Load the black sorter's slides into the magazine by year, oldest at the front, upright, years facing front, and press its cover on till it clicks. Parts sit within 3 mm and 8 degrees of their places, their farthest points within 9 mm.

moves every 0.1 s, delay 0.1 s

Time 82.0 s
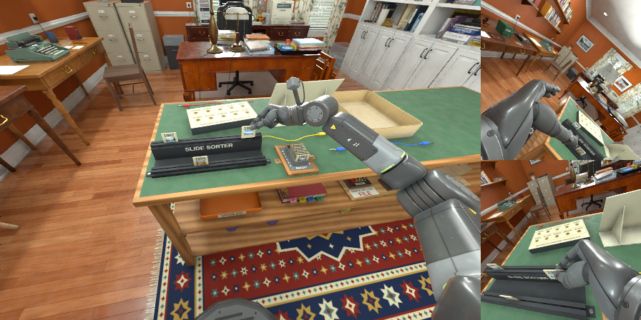C545 R515585381422562495497505600000t515539624i517552625m506544564r490541557l478540552e601576305 L396535282554520582584500445096t515512623i521394624m504394625r487393622l472396602e379602212 E490537

R555507505
R555507505
R555506505
R555507505e528488471
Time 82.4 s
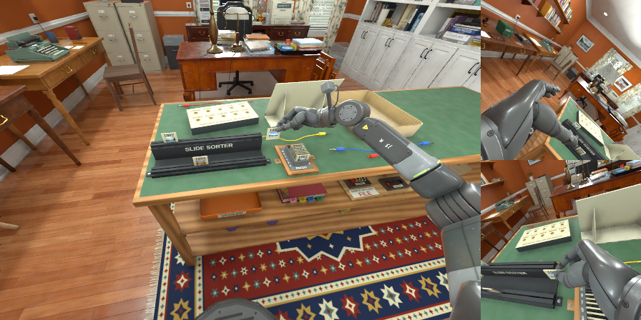C545 R538588382422562494497505600000t515539624i517552625m506545563r490542556l478541551e611575297 L396535282554520582584500445096t515512623i521394624m504394625r487393622l472396602e379602212 E490537

R552507505
R539511505
R525516504
R512517503
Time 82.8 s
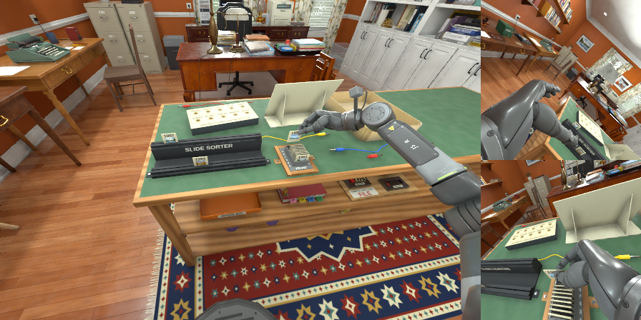C545 R556591383421562494497505600000t515539624i517552625m506545563r490542556l478541551e616574292 L396535282554520582584500445096t515512623i521394624m504394625r487393622l472396602e379602212 E490537

R505513503
R500508503
R500504503
hold
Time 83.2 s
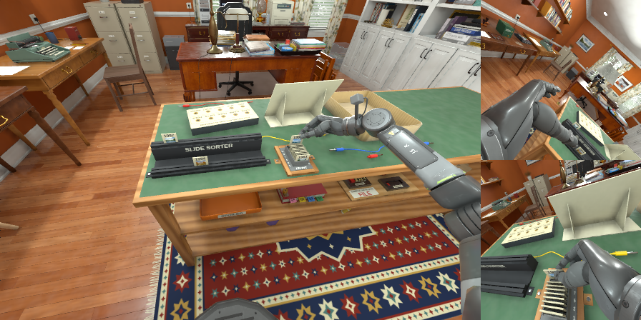C545 R558595383421562494497505600000t515539624i517552625m506545563r490542556l478541551e616576290 L396535282554520582584500445096t515512623i521394624m504394625r487393622l472396602e379602212 E490537

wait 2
R501502501
R501503500500500501500
R501503499500500502500
R501503500
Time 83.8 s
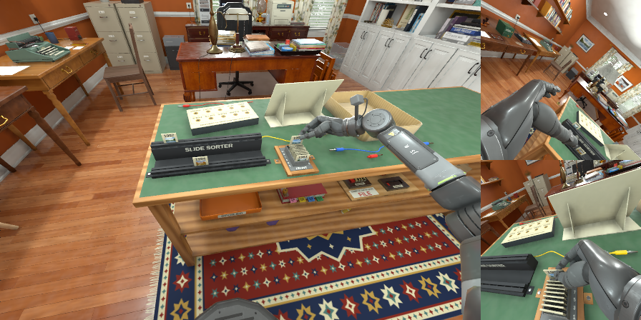C545 R558596382421561494497505600000t515539624i517552625m506545563r490542556l478541551e617576290 L396535282553520582584500445096t515512623i521394624m504394625r487393622l472396602e379602212 E490537

R501504501500500501500
R501506502
R501508503
R501508503
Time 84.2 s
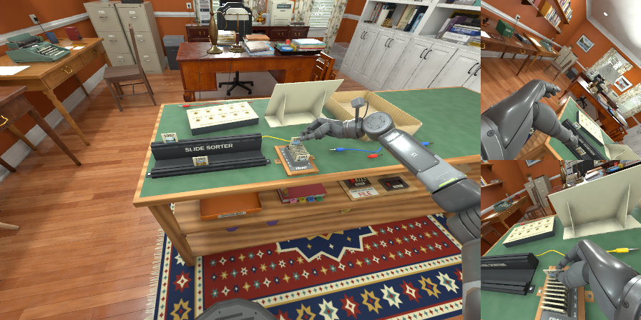C545 R558597381420560494497505600000t515539624i517552625m506545563r490542556l478541551e617577289 L396535282553520582584500445096t515512623i521394624m504394625r487393622l472396602e379602212 E490537

R501508503
R501507503
R500505503
hold
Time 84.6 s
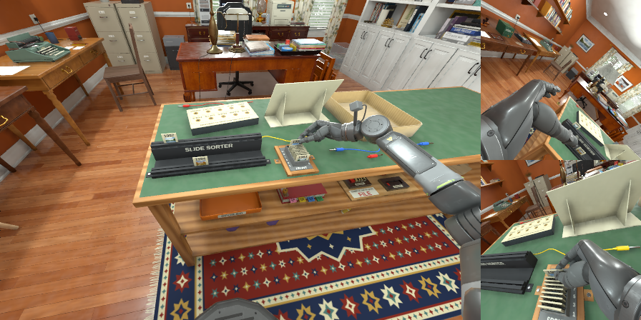C545 R558599381420560494496505600000t515539624i517552625m506545563r490542556l478541551e617578289 L396535282553520582584500445096t515512623i521394624m504394625r487393622l472396602e379602212 E490537

Rt502509497i501492497r500501499
R501502502
Rt502508498i501493498
R501502503t501504499i501497499
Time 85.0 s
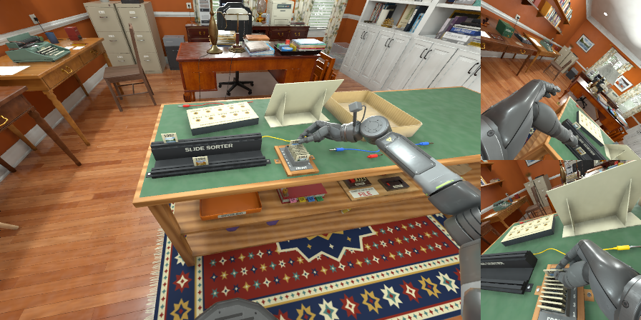C545 R558600381420560494496505600000t515539624i516552625m506545563r490543556l478541551e617578289 L396535282553520582584500445096t515512623i521394624m504394625r487393622l472396602e379602212 E490537

R501503503t500499500i500499500r500499500
Rt500499500i500501500
Rt500498500
R501500503t500498499i500502499
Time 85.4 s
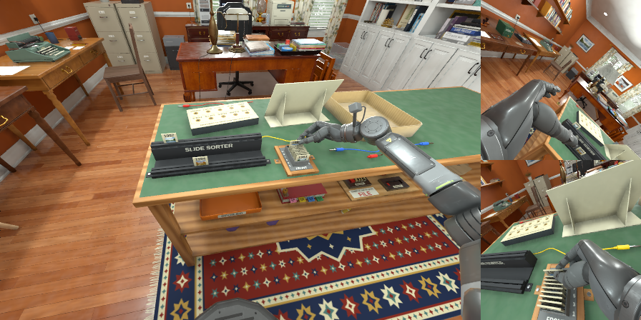C545 R558600381420560494496505600000t515537624i516554626m506545563r490542556l478541551e617578289 L396535282553520582584500445096t515512623i521394624m504394625r487393622l472396602e379602212 E490537

R501499503t500496499i499504499
R496495502t500495500i499507500m500498503r500498503l500500503
R489491500t500497501m500499504r500499506l500499503
R474492496m500499507r500499505l501498506
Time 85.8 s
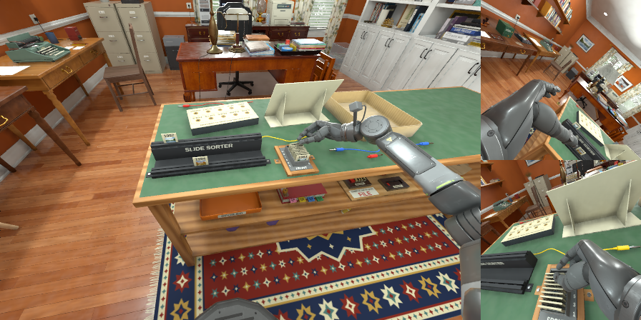C545 R558599381420560494496505600002t515534624i516557625m507544564r490541557l478541552e617578289 L396535282553520582584500445096t515512623i521394624m504394625r487393622l472396602e379602212 E490537

R459497492m500500506
R447501490m500501504r500500502l500500503
R445502490m500500502r500500502l500500502
R445502490500500499500m500500502r500500502
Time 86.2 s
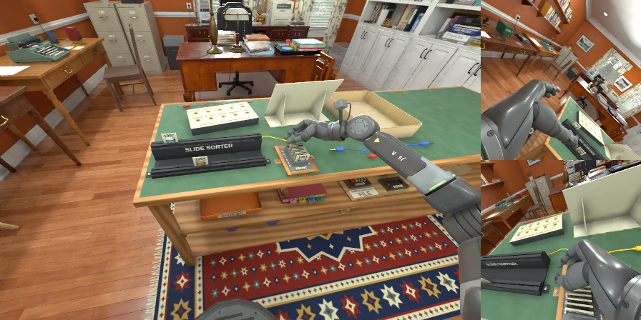C545 R542597377420560494496505600005t515532625i516561626m507544571r490540562l478539557e616577291 L396535282553520582584500445096t515512623i521394624m504394625r487393622l472396602e379602212 E490537

R446502489r500500502
R446502490m500500502r500500502l501500501
R446502490r500500502
R446502490
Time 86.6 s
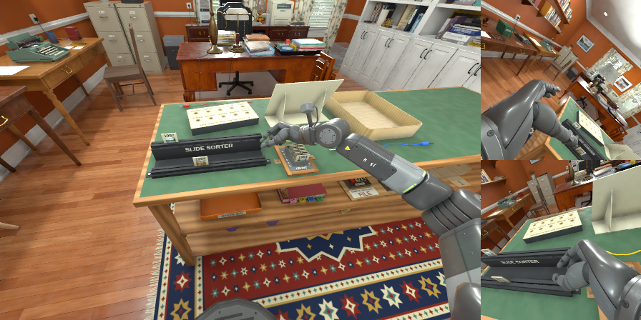C545 R519597372421561494496505600005t515532625i516561626m507544573r490540565l478539559e610580296 L396535282553520582584500445096t515512623i521394624m504394625r487393622l472396602e379602212 E490537

R446501490500501500500
R445502489e477508515
R445502489
R445502489500500499500
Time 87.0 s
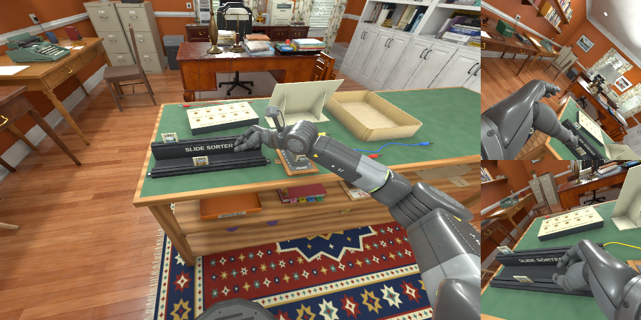C545 R496597366421561495497505600005t515532625i516561626m507544574r490540566l479539560e598584304 L396535282553520582584500445096t515512623i521394624m504394625r487393622l472396602e379602212 E490537

R447502490
R457508492
R472516495
R488519499
